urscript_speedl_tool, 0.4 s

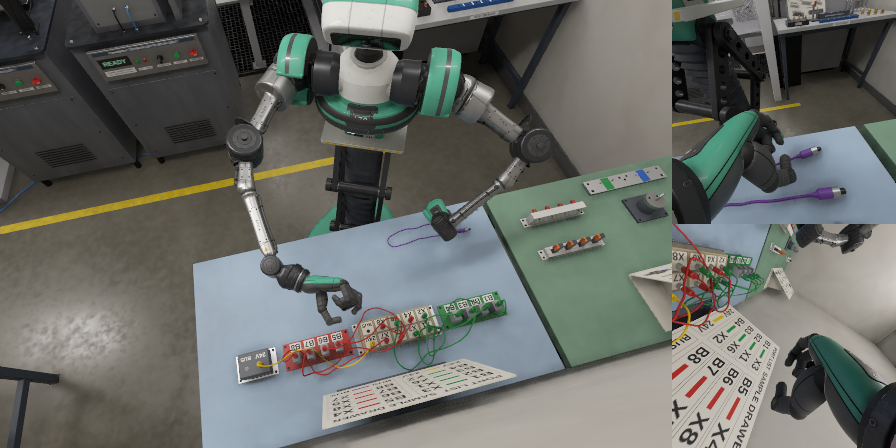R 5 858 201, 47 17 -87, 88 0 48, 15, tips 17 26 107, 17 68 108, 6 43 74, -10 40 66, -21 39 59. L 356 1120 632, 46 86 19, 39 0 -92, 7, tips 17 -30 104, 18 -62 105, 6 -43 72, -10 -40 65, -21 -39 58. Base. Camera 2021, -3 88 47, 100 3 0

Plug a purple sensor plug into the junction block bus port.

speedl(in_tool([0.000, 0.000, 0.000, 0.00, 0.00, 0.00]), a=5) # right
rq_move(216) # right
set_thumb([0.000, 0.000, 0.000]) # right
set_index([0.000, 0.000, 0.000]) # right
set_middle([0.000, 0.000, 0.000]) # right
set_ring([0.000, 0.000, 0.000]) # right
set_little([0.000, 0.000, 0.000]) # right
speedl(in_tool([0.009, -0.002, 0.027, 0.00, 0.00, 0.00]), a=5) # left
rq_move(211) # left
set_thumb([0.000, 0.000, 0.000]) # left
set_index([0.000, 0.000, 0.000]) # left
set_middle([0.000, 0.000, 0.000]) # left
set_ring([0.003, 0.000, 0.000]) # left
set_little([0.000, 0.000, 0.000]) # left
set_base([0.000, 0.000, 0.000])
